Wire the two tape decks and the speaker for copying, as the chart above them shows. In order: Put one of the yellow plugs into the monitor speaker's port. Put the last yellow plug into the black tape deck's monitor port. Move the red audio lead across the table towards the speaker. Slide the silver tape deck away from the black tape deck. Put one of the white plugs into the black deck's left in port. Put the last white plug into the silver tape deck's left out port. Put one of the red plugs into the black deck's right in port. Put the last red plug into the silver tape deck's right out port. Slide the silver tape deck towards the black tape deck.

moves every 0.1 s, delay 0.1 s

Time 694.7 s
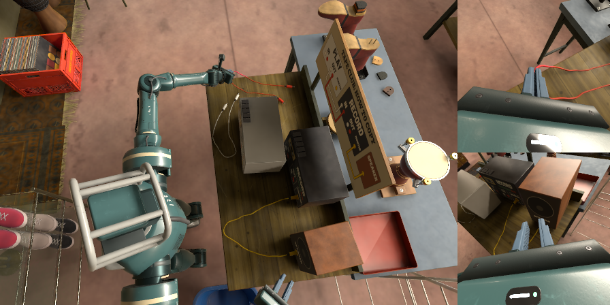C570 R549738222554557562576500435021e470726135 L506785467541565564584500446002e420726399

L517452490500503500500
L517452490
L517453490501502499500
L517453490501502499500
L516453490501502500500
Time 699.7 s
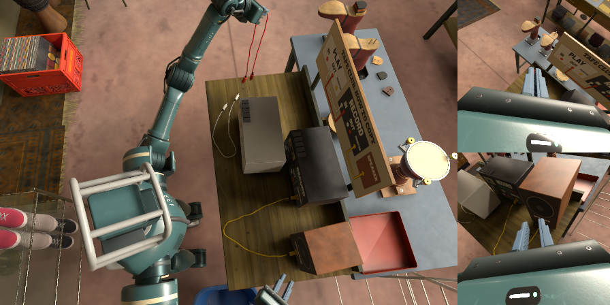C570 R549738222554557562576500435021e470726135 L531667434561562549563500422002e459693387

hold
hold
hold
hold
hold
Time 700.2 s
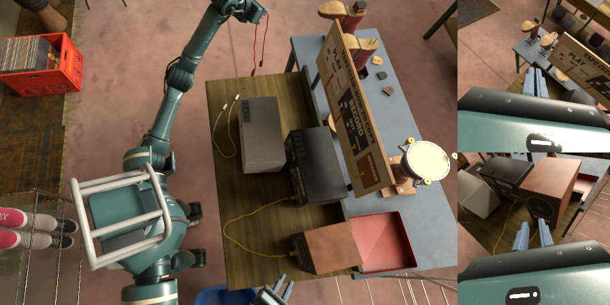C570 R549738222554557562576500435021e470726135 L531667434561562549563500422002e459693387

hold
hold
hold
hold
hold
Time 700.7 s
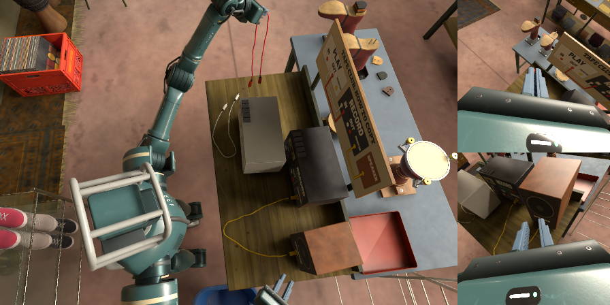C570 R549738222554557562576500435021e470726135 L531667434561562549563500422002e459693387

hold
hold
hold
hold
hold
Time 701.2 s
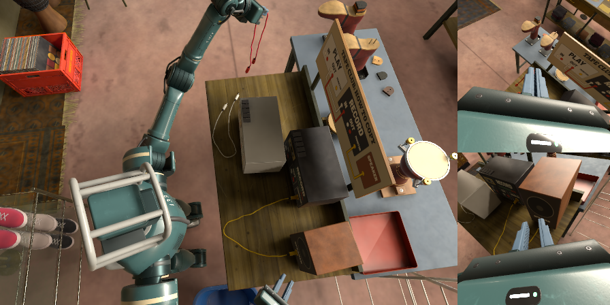C570 R549738222554557562576500435021e470726135 L531667434561562549563500422002e459693387

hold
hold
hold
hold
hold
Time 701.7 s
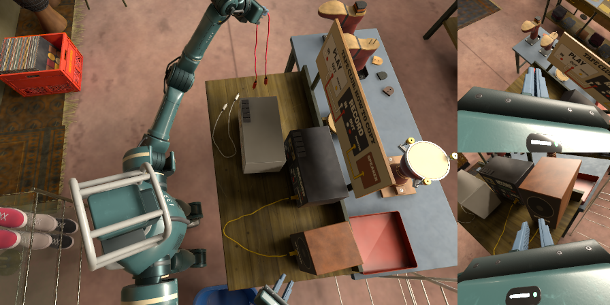C570 R549738222554557562576500435021e470726135 L531667434561562549563500422002e459693387

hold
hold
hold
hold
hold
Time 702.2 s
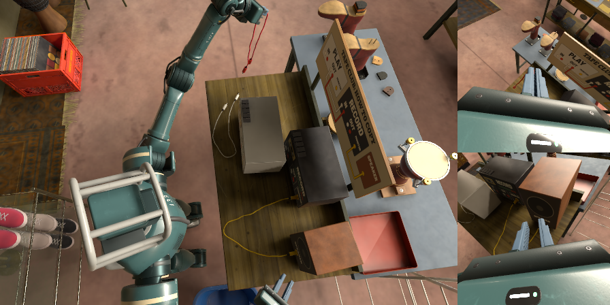C570 R549738222554557562576500435021e470726135 L531667434561562549563500422002e459693387

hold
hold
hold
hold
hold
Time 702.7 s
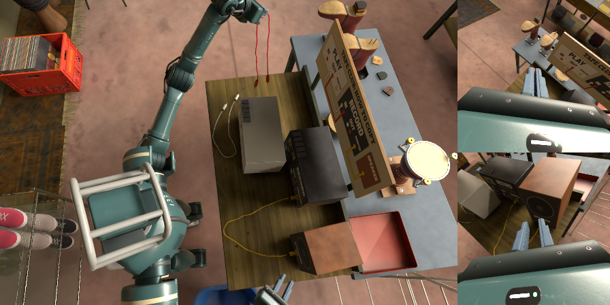C570 R549738222554557562576500435021e470726135 L531667434561562549563500422002e459693387

L499497495501501499500
L499494489501502499500
L498490482501503499500
L497488475500504499500
L497486468501506499500
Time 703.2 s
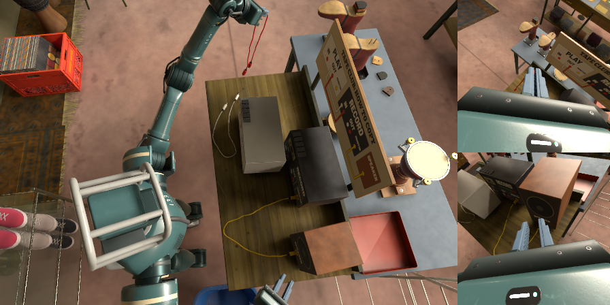C570 R549738222554557562576500435021e470726135 L531664429563560548560500420002e458693387

L497485462501507499500
L497487453500508499500
L497491446500510500500e497497499
L497495443500511500500
L497498442499511501500
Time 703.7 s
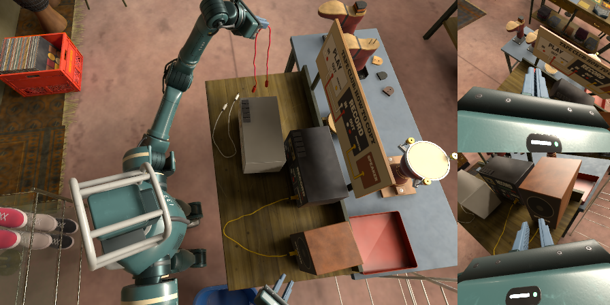C570 R549738222553557562576500435021e470726135 L529658406571559539548501412002e457692387

L498500441499511501500
L499501440500512501500e500494497
L499501440500512501500e495489497
L497500440499512501500e494486495
L496501440499512501500e498486493
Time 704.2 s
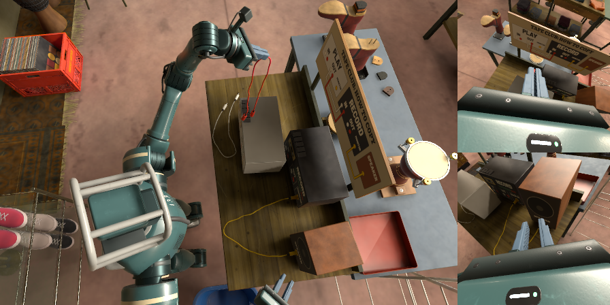C570 R549738222554557562576500435021e470726135 L528657375576560525530501405002e456688385

L496502441499512502500e499486491
L496502441499512502500e501485490
L494502441499513502500e505486488
L492503440500513502500
L492507442500513502500
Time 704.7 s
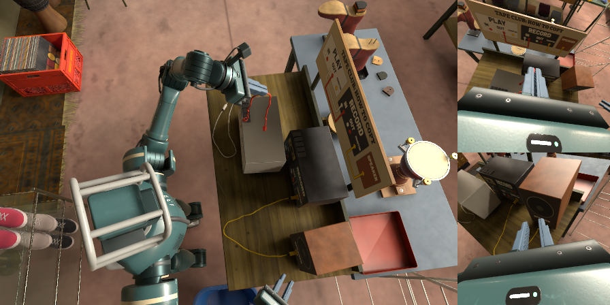C570 R549738222554557562576500435021e470726135 L525658344578562507509500400002e458681379

L493517446500511503500
L494529453500510503500
L495541467500507503500
L496551480499505503500
L498556490499502503500e498521516
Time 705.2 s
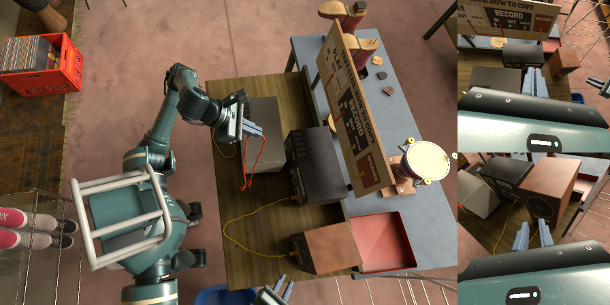C570 R549738222554557562576500435021e470726135 L522671320576565495492501400002e463685379

L499557494500501503500
L499557494500500503500
L499557491500500503500
L501554484500500504500
L502550476500500504500
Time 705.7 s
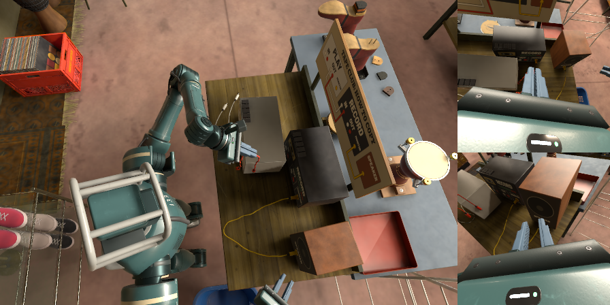C570 R549738222554557562576500435021e470726135 L522701316572569494491500400002e464695384

L504545466500501503500e524500485
L504540460500501502500
L505535456
L505533454500500501500
L505532454
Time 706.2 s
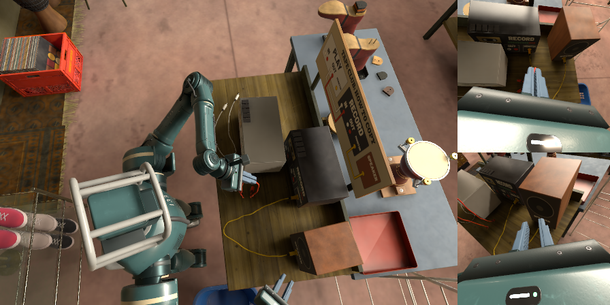C570 R549738222554557562576500435021e470726135 L524724294569572494491500400002e480694371

L505533454e533498458
L504535456499501499500
L504536457499501498500
L503537458500500498500
L503538459500500498500
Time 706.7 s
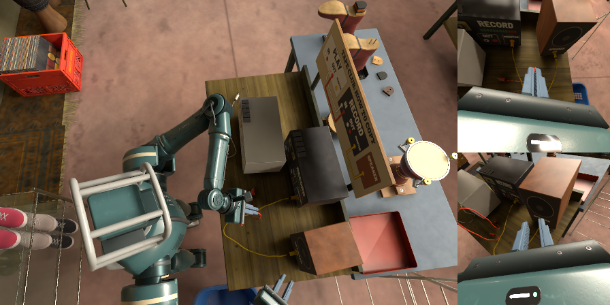C570 R549738222554557562576500435021e470726135 L527741273570571494491500400002e496696348

L503540460
L504541461499501498500e516518456
L504542462499501498500
L503543463499502498500
L502544465500503499500
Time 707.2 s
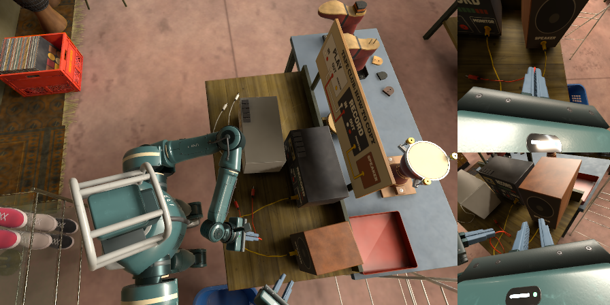C570 R549738222554557562576500435021e470726135 L529765250573568493490500400002e505707325

L503545467500503499500
L503545469499503500500e503535470
L503544470499503500500
L502541474500503500500
L502536477500503499500
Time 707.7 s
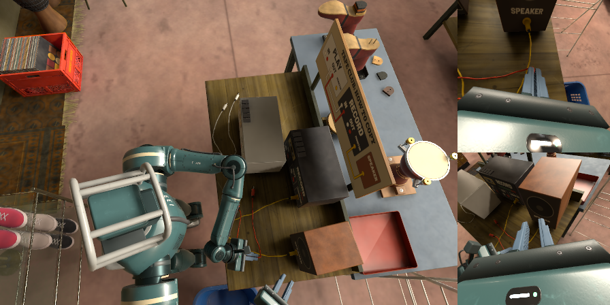C570 R549738222554557562576500435021e470726135 L530786236573568490486500401002e506723308

L502529482
L502523485500502500500
L501517489
L500512493
L500505496
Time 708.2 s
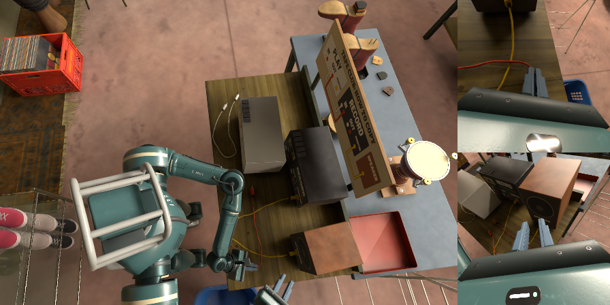C570 R549738222554557562576500435021e470726135 L531798227573567487482501402002e504731301

L500502499
hold
hold
hold
L506501500
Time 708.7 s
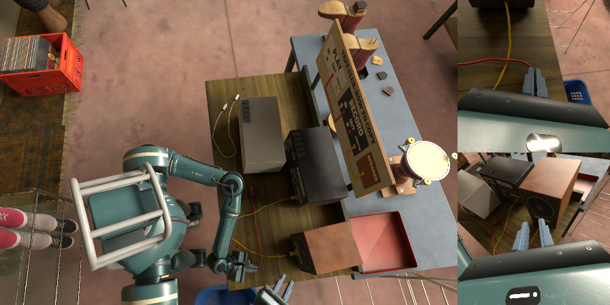C570 R549738222554557562576500435021e470726135 L531799227573567487482501402002e504732301

L512503499
L514504499
L512503499500500500524
L508502500
L503501500
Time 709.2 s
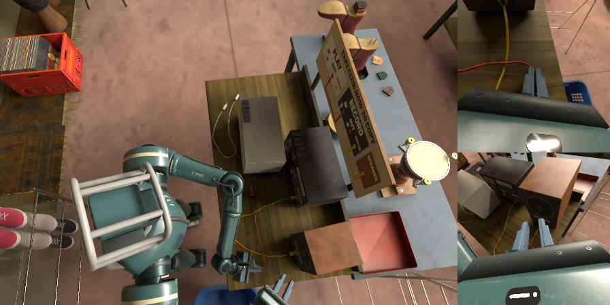C570 R549738222554557562576500435021e470726135 L536801227573567488483501402011e504733301

hold
hold
hold
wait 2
L500498500
L500491500
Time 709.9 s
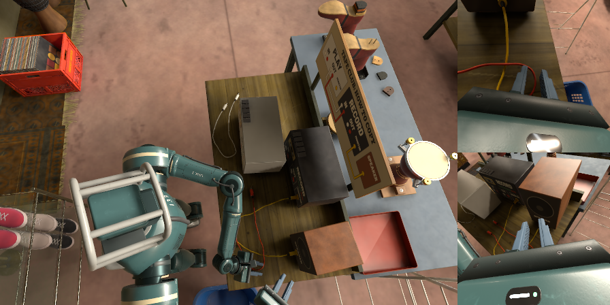C570 R549738222554557562576500435021e470726135 L537801227573567487483501402026e504733301

L500483501500501500500
L500475505500502500500e504480512
L500470511500504501500e506476520
L502467524500506502500e506471535
Re500500500 L503468536500508503500
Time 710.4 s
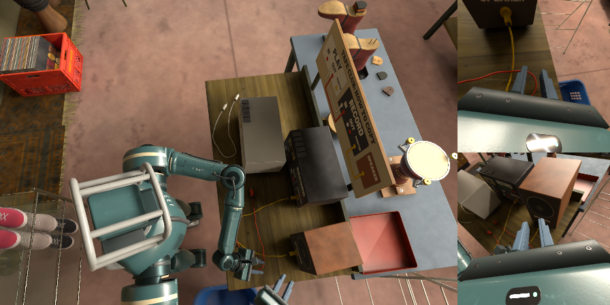C570 R549738222554557562576500435021e470726135 L537788231571568483477500403026e506723310

L503469544500509503500
L503471547500509503500
L503476549500509502500
L504476549500508501500
L503477550500508501500e478481560
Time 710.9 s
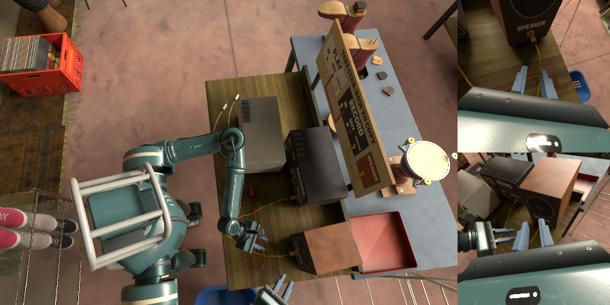C570 R549738222554557562576500435021e470726135 L538773256565571472462499408026e503710342

L503477550500507501500e472481558
L503478550500506500500e467484557
L504479550500506499500e463488553
L504479550499506499500e459491550
L504478551499505498500e456494545
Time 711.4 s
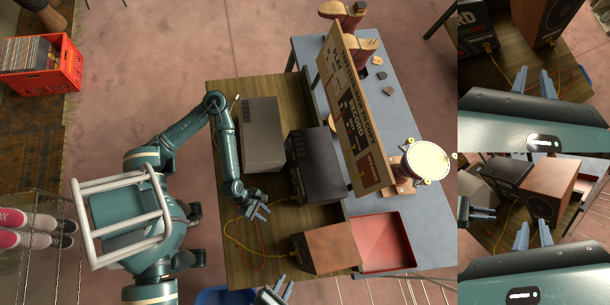C570 R549738222554557562576500435021e470726135 L540761282562570464451498413026e485703371

L503477551499504498500e453496542
L502477551499504497500e451500537
L500477550499503497500
L497476549499503496500
L494476549498503496500
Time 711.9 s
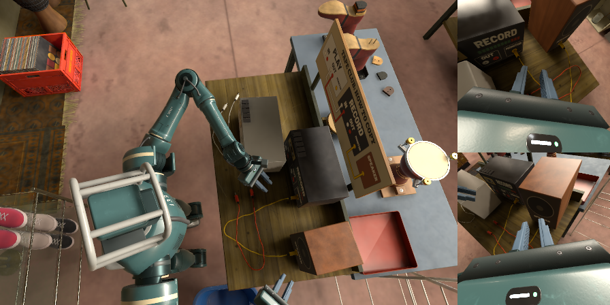C570 R549738222553557562576500435021e470726135 L540749309563565458445499416026e460704390

L491477549498502495500
L490479549498501495500
L490482545498501495500
L492486535499501496500
L495491523499501498500
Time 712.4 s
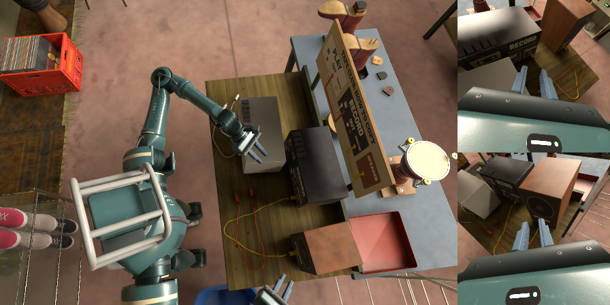C570 R548738222554557562576500435021e470726135 L535739332567558454443500418026e436716399

L498496511500500499500
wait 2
L500500500
hold
B499501500
B499504499
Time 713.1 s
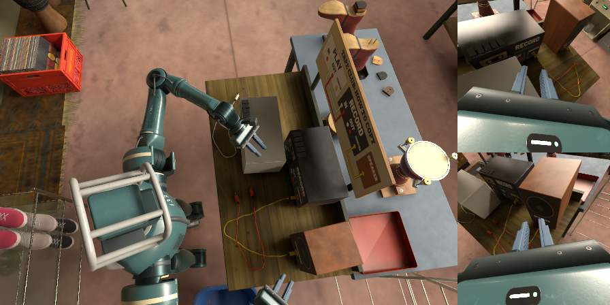C570 R549738222554557562576500435021e470726135 L534738335567557453443500418026e434717399

B499507499
B500509499
B499512499
B499515498
B499517497
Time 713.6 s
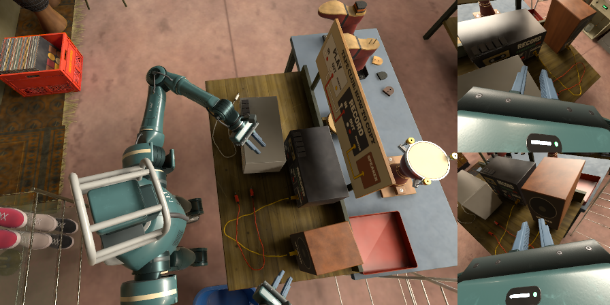C570 R548738225554557562575500434021e468726140 L534738339567558453443500418026e433717404

B499519497
B498522497
B498525496
B498527496
B498529496
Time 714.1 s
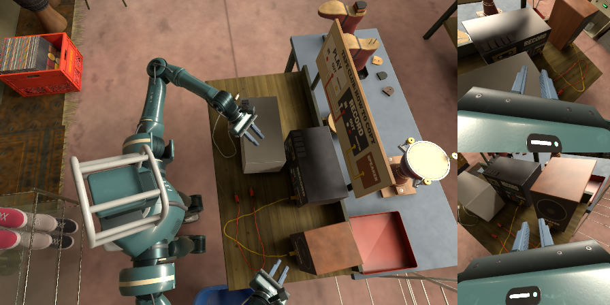C570 R544738236555557561575500433021e464726151 L532738350567557452442500419026e433717416

B497531496
B497532495
B497534495
B497536494
B497537494
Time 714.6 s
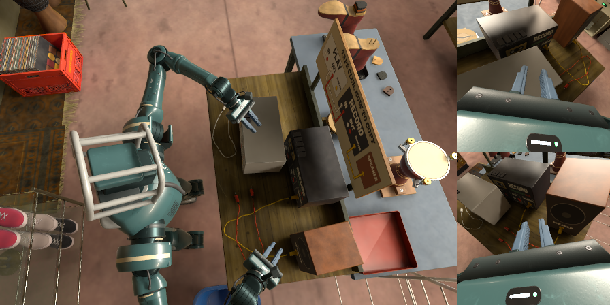C570 R540738251556557560573500432021e458726168 L530738365566558451440500420026e432717433

B497538494
B497539495
B497540494
B497541494
B497542494
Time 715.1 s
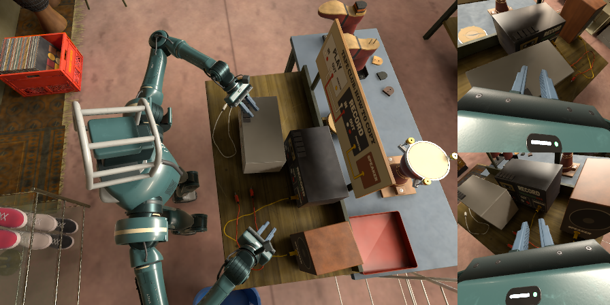C570 R536738269557557559572500431021e452726187 L528738383565558450438500421026e432717452

B497542494
B497542494
B496542494
B496542494
B497541494
